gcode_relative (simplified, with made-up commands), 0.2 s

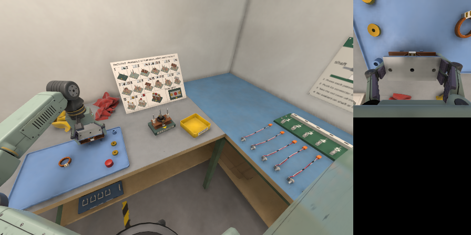R 795 82 838, 0 0 -100, 8 100 0, 97. Base. Camera 229 -44 1319, 65 -39 -65, -52 -86 0

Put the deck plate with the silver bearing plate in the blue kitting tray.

G91 G1 X-0.3 Y-0.1 Z-5.0 A0.0 B0.0 C0.0 S87.8
